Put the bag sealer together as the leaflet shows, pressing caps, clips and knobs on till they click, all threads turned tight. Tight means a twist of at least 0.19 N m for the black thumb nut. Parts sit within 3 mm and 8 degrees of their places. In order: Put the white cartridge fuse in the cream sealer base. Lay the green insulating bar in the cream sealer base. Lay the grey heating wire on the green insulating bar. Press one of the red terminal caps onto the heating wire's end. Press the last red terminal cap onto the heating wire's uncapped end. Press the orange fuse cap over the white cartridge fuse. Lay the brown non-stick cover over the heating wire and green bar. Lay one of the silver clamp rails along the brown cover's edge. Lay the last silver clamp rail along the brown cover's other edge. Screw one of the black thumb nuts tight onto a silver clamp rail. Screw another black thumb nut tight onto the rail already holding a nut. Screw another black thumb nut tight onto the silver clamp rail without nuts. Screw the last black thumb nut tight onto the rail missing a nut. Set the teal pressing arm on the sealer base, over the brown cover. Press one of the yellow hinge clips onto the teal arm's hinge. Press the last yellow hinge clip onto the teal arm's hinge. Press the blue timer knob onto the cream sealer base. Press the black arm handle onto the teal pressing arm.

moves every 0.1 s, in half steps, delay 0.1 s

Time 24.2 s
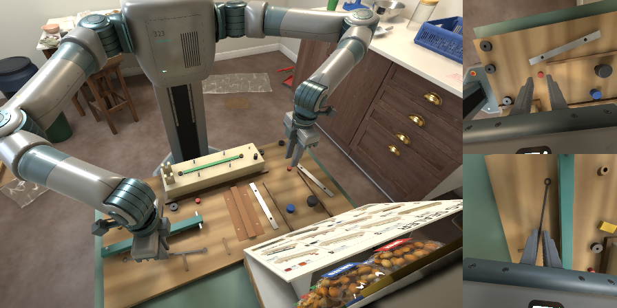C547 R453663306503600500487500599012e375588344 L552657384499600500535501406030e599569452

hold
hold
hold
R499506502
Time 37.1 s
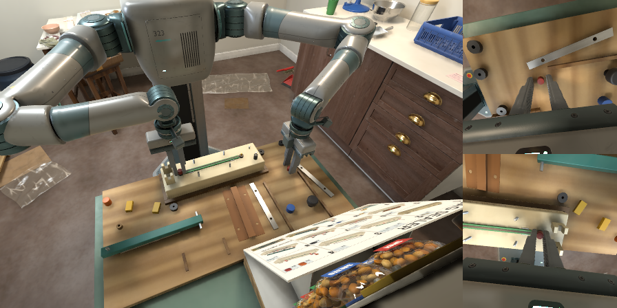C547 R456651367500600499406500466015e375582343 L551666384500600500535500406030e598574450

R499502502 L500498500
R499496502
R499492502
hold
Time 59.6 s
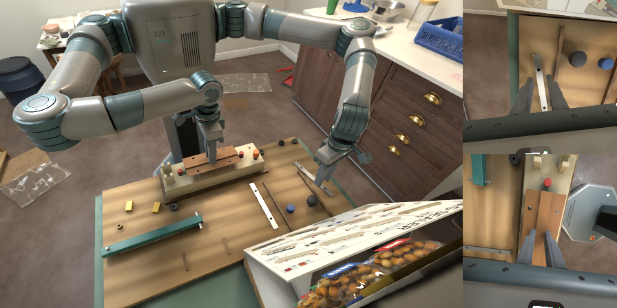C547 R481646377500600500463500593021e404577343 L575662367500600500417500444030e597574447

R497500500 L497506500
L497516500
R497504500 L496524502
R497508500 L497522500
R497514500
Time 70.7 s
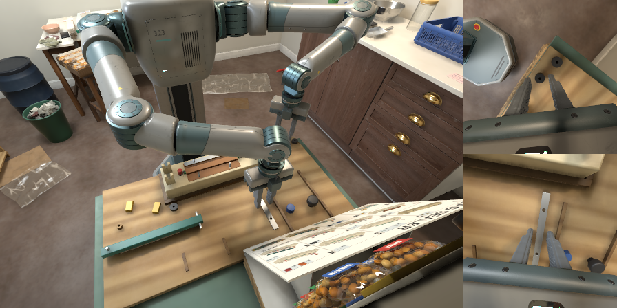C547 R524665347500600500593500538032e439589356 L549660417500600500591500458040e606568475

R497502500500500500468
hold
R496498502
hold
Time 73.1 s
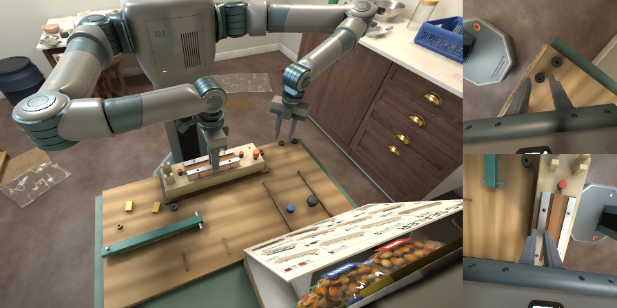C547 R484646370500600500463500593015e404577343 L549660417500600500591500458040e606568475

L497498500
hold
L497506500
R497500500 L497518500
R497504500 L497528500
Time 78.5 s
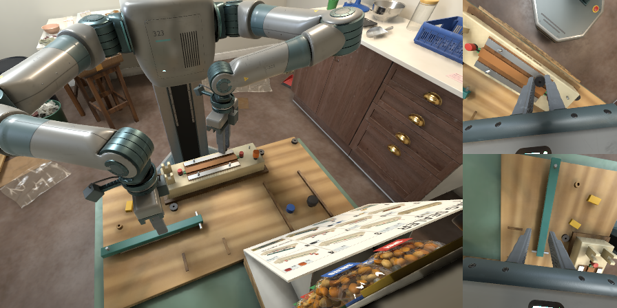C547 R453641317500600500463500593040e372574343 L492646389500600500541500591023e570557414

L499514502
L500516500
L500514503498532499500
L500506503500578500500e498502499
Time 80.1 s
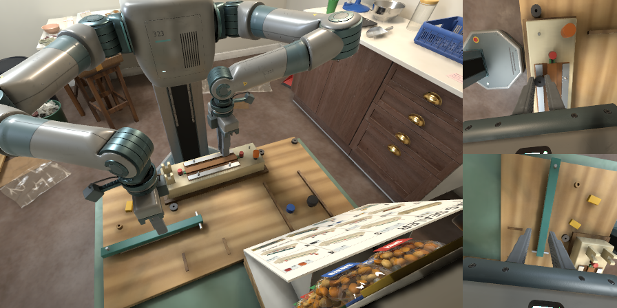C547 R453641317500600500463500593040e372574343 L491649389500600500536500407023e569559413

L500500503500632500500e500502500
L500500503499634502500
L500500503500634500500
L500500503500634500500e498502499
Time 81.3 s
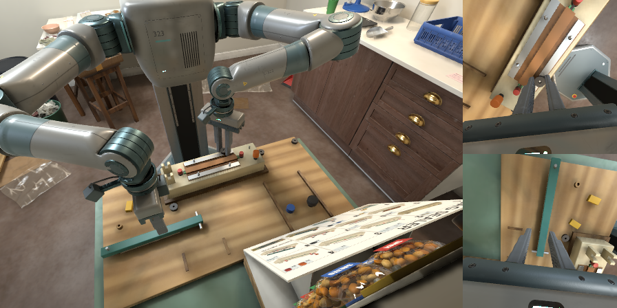C547 R453641317500600500463500593040e372574343 L491649389500600500415500553023e569559413

L500500503500564500500
hold
hold
hold
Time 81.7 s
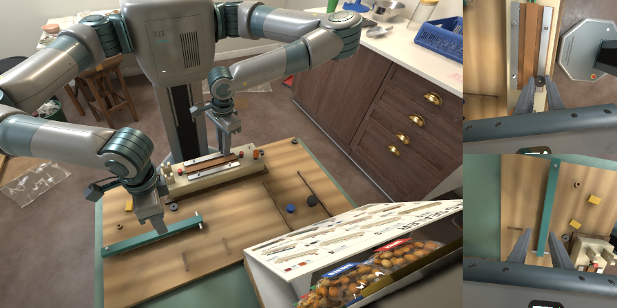C547 R453642317500600500463500593040e372574343 L491649389500600500441500581023e569559413

L499500502500454500512
L499500502500408500500
L499500502500376500500e498500499
L500498503500368500500
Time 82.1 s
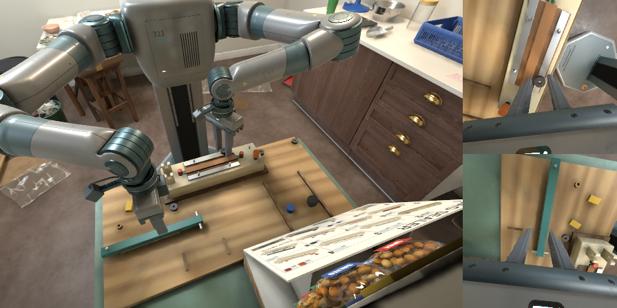C547 R453642317500600500463500593040e372574343 L491650389500600500417500556035e569559413

L500498503500366500500
L500498503500366500500
L500498503498366499500
L500498503498368499500e498498499
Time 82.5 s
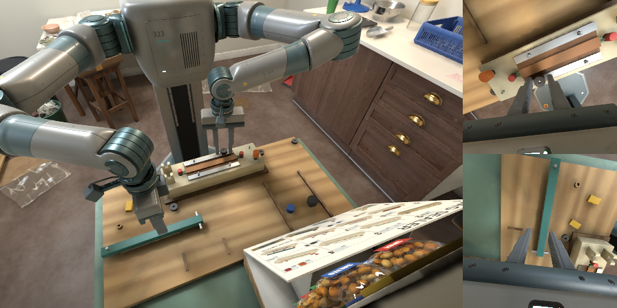C547 R453641317500600500463500593040e372574343 L491650389500600500403500477035e569559413

L499498502500368500500
L499498502500366500500
L502498501500366500500
L502498501500366500500e500500500
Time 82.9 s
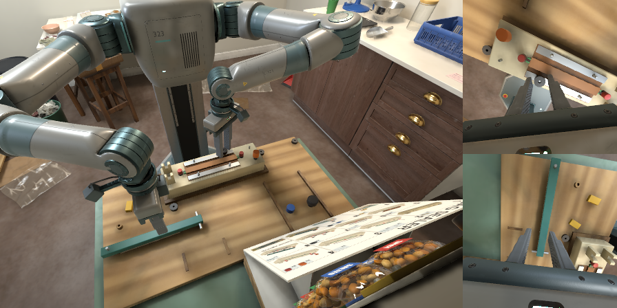C547 R453641317500600500463500593040e372574343 L491649389500600500451500413035e569559413

L500500503500366500500
L500500503500366500500
L500500503500366500500
L500498503500368500500e500500500
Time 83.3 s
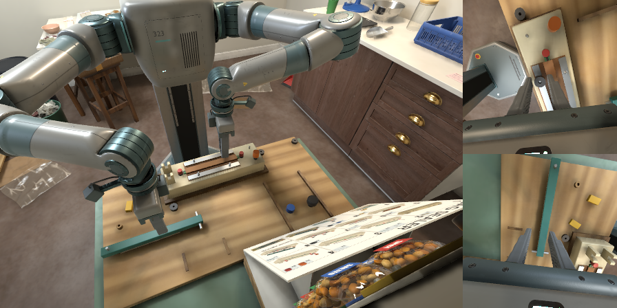C547 R453641317500600500463500593040e372574343 L491650389500600500532500405035e569559413

L499498502500368500500
L499498502500366500500
L499498502500366500500e498500499
L500498503500366500500
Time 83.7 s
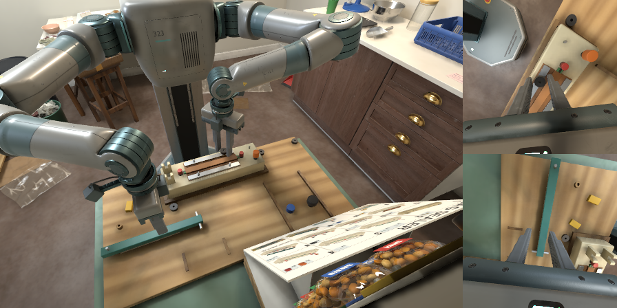C547 R453641317500600500463500593040e372574343 L491650389500600500591500459035e569559413

L500498503500366500500
L500498503500366500500
L500498503499366502500e503502502
L500498503499368502500
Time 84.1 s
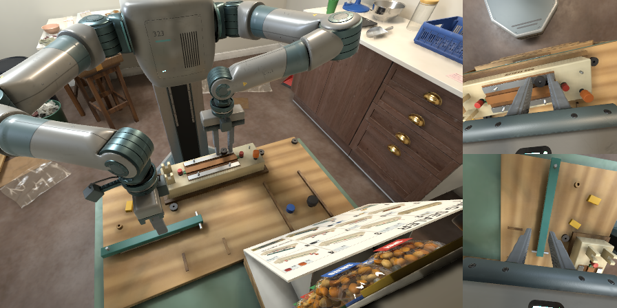C547 R453642317500600500463500593040e372574343 L491649389500600500592500540035e569559413

L500498503500370500500
L499500502500404500500e498500499
L499500502500452500465
L500498503500520500500
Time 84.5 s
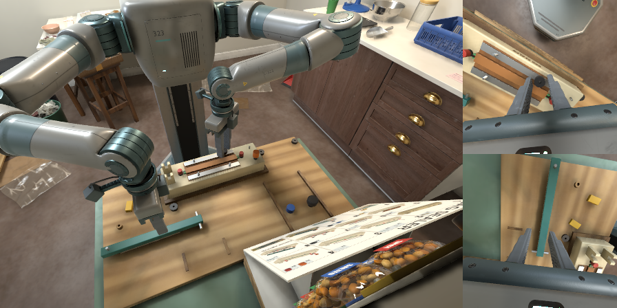C547 R453642317500600500463500593040e372574343 L491650389500600500544500590035e569559413

L500498503500578500500
L500498503500616500500
L500498503500630500500e500500500
L500498503500634500500
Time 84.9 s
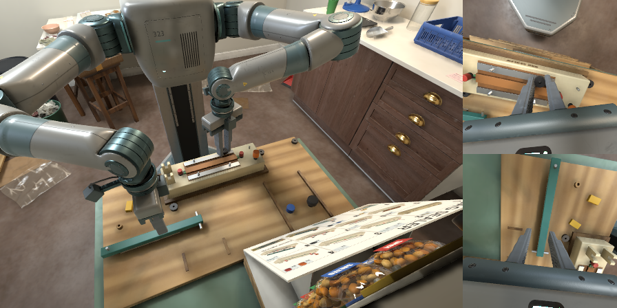C547 R453641317500600500463500593040e372574343 L491650389500600500579500561024e569559413

L500498503500634500500
L500498503500634500500
L499498502500634500500e498498499
L499498502500634500500
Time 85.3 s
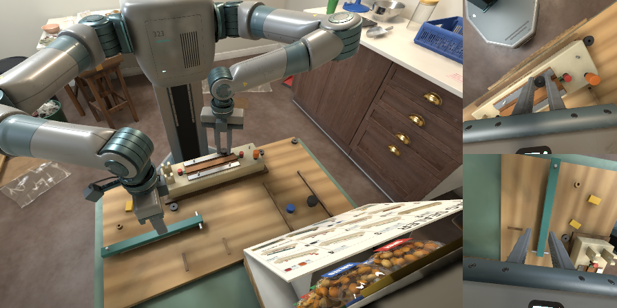C547 R453642317500600500463500593040e372574343 L491650389500600500598500482024e570559413

L499498502500634500500
L499498502500634500500
L499498502500634500500e498500499
L499498502500634500500
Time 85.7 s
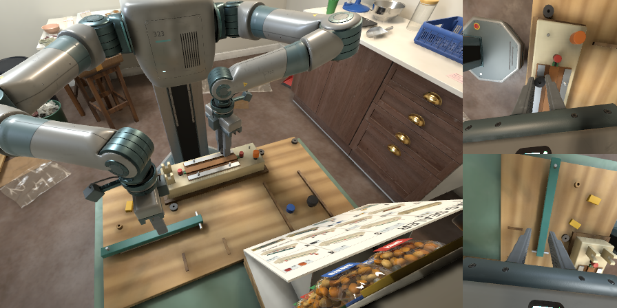C547 R453642317500600500463500593040e372574343 L492650389500600500553500415024e569559413

L499498502500634500500
L499498502500634500500
L499498502500634500500e498498499
L499498502500634500500
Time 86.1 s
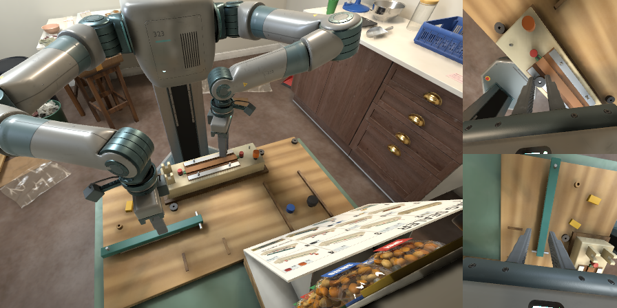C547 R453641317500600500463500593040e372574343 L492650389500600500473500404024e569559413

L500498503500632500500
L500498503500632500500
L500498503500634500500e500502500
L500498503500634500500
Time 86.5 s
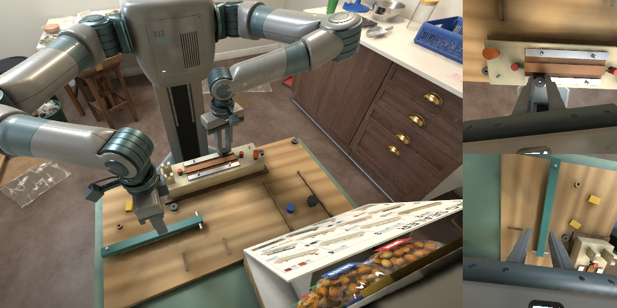C547 R453642317500600500463500593040e372574343 L492650389500600500411500455024e569559413

L500498503500634500500
L500498503500634500500e500500500
L500498503500634500500
L500498503500634500500
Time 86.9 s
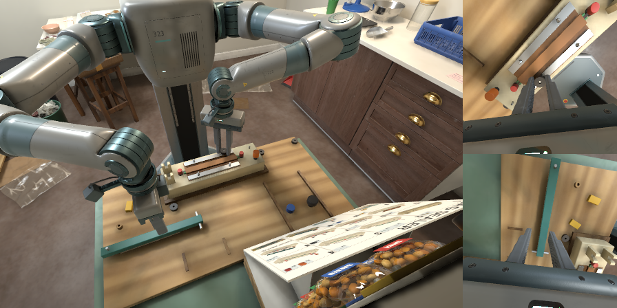C547 R453641317500600500463500593040e372574343 L491650389500600500407500536024e569559413

L500498503500604500500
L500498503500560500511
L500498503500494500500
L500498503500432500500e500498500
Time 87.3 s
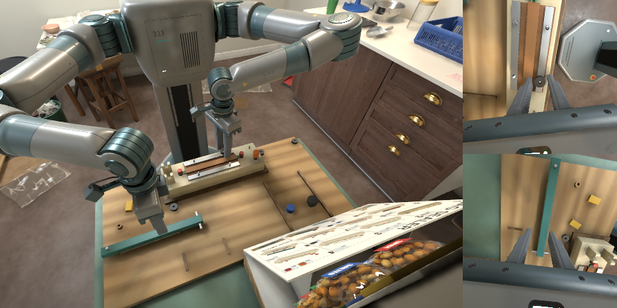C547 R453642317500600500463500593040e372574343 L491650389500600500440500580035e569560413

L499498502500388500500
L499498502500370500500
L499498502500366500500e500500500
L500498503500366500500
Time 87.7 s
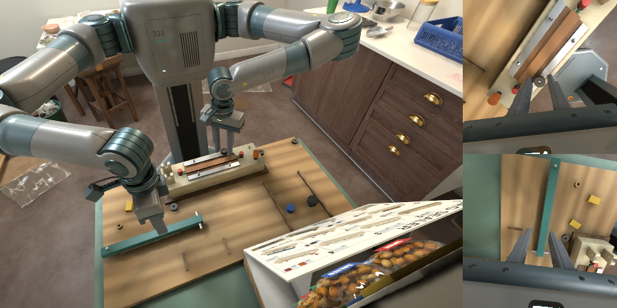C547 R453642317500600500463500593040e372574343 L491650389500600500404500526035e569559413

L500498503500366500500
L500498503500368500500
L500498503500368500500e500500500
L500498503500366500500
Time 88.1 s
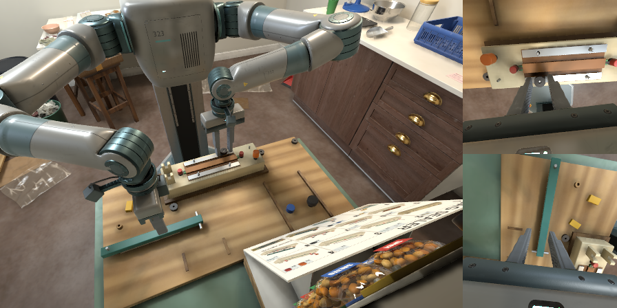C547 R453641317500600500463500593040e372574343 L491650389500600500415500447035e570559414

L500498503500366500500
L499500502500366500500
L499500502500366500500e498500499
L500500503500366500500
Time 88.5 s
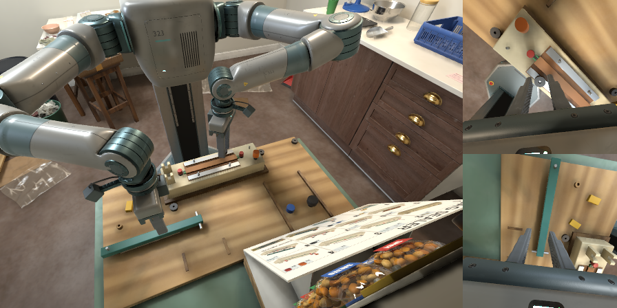C547 R453642317500600500463500593040e372574343 L491650389500600500482500402035e570560414

L500498503500368500500
L500498503500368500500
L500498503500366500500e498500499
L500498503500366500500
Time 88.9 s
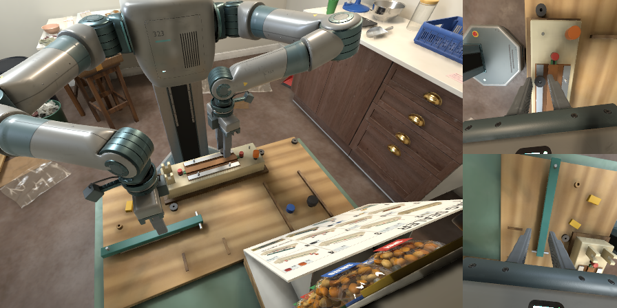C547 R453641317500600500463500593040e372574343 L491650389500600500561500420035e570559414

L499498502500366500500
L499498502500366500500e498500499
L499498502500366500500
L502498501500366500500
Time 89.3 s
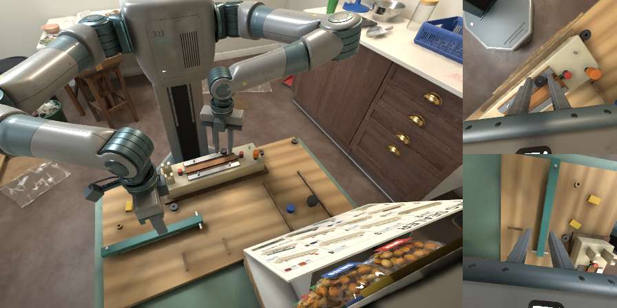C547 R453642317500600500463500593040e372574343 L491650389500600499600500492035e569559413

L500498503502368501500
L500498503499368502500e502500501
L500500503499366502500
L500498503500386500500
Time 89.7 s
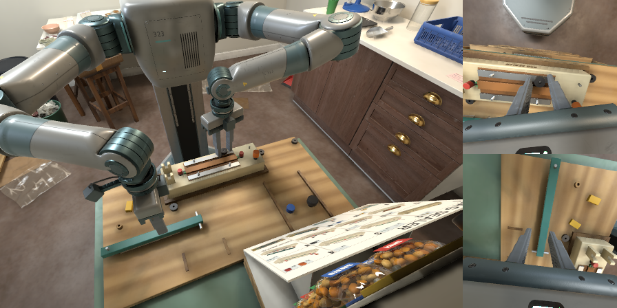C547 R453641317500600500463500593040e372574343 L491650389500600500574500568035e569559413

L500500503500430500500
hold
hold
hold
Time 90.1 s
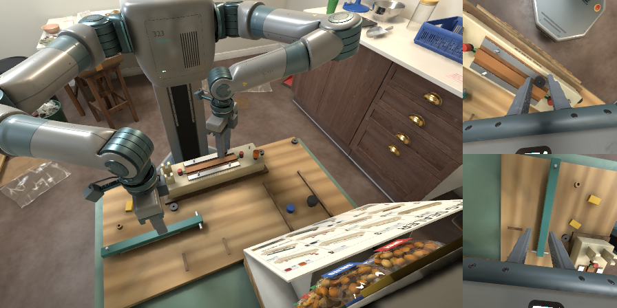C547 R453642317500600500463500593040e372574343 L491650389500600500540500592035e569559413

hold
L499498502500546500465
L499498502500592500500e500500500
L500498503500624500500
L500498503500632500500
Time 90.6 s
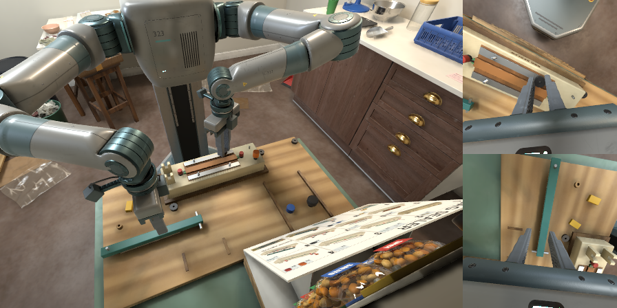C547 R453642317500600500463500593040e372574343 L491650389500600500561500579023e569559413

L500498503500634500500e500500500
L500498503500634500500
L499498502500634500500
L499498502500634500500
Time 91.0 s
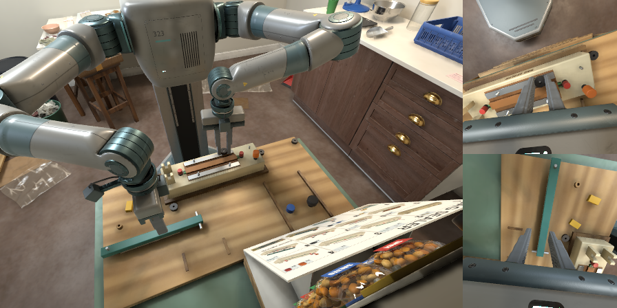C547 R453641317500600500463500593040e372574343 L491650389500600500600500509023e569559413

L499498502500634500500e498500499
L499498502500634500500
L499498502500634500500
L499498502498634499500e498500499
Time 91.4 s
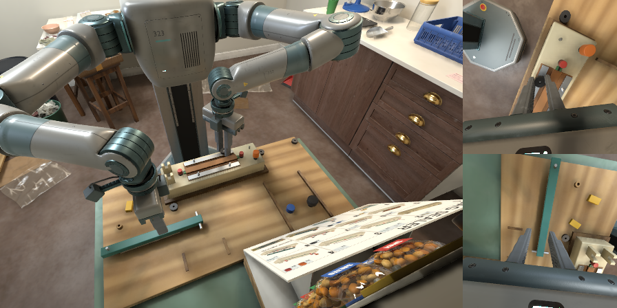C547 R453642317500600500463500593040e372574343 L492650389500600500574500432023e569559413

L499498502498634499500
L499498502500634500500
L499498502500634500500e498502499
L499498502500634500500
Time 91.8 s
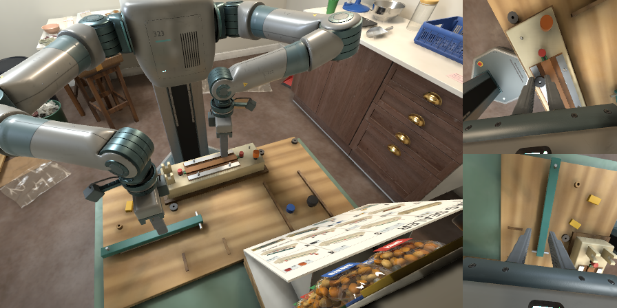C547 R453642317500600500463500593040e372574343 L492650389500600500499500400023e569559413

L499498502500634500500
L498498503499632502500e503502502
L498498503499632502500
L499498504500634500500
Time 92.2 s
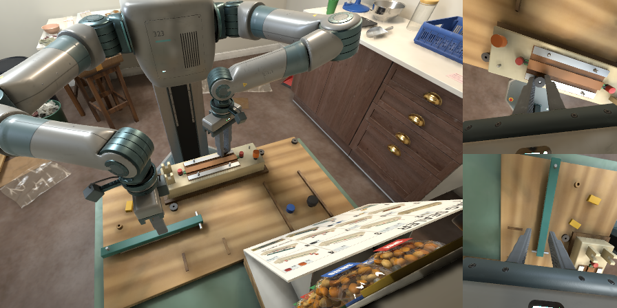C547 R453641317500600500463500593040e372574343 L492650389500600500426500433023e569559413

L499498504500634500500e502502501
L499498504500634500500
L499498504500634500500
L500498503500634500500e500502500
